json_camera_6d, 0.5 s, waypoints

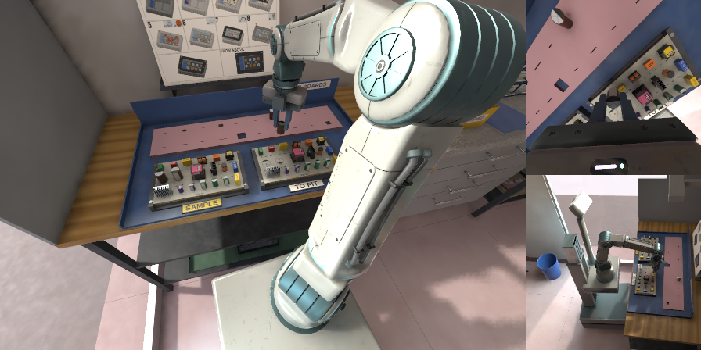R 57 -156 641, -1 63 78, 91 34 -26, 23. Base. Head -18 51. Camera 1321, 0 -63 -78
{"arm": {"position": [0.057, -0.156, 0.641], "rotation": [0.424, -0.701, 0.573, 0.906, 0.336, -0.259], "gripper": 0.023}, "base": [0.000, 0.000, 0.000], "head": [-0.312, 0.890]}

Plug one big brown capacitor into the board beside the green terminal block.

{"arm": {"position": [0.012, -0.083, 0.605], "rotation": [-0.213, -0.758, 0.616, 0.977, -0.160, 0.141], "gripper": 0.000}, "base": [0.000, 0.000, 0.000], "head": [-0.310, 0.890]}
